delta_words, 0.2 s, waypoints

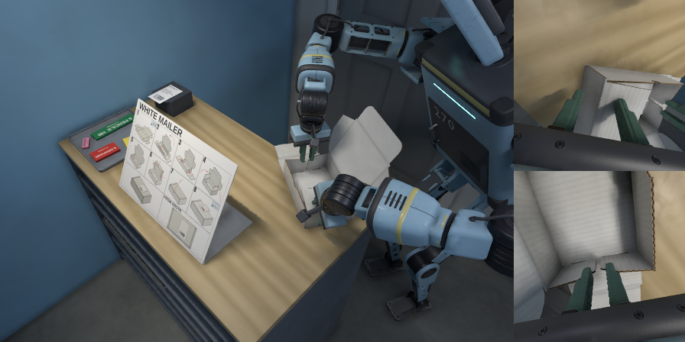R 150 766 829, 0 100 1, -97 0 -23, 20. L 159 759 601, -11 87 47, -19 -49 85, 46. Base. Camera 836, -1 71 71, 100 2 0

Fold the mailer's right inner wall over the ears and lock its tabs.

R down 9 away 2 tipaway 0 open 3 L left 3 down 3 away 14 tipnear 8 tipright 2 open 1 B500500500
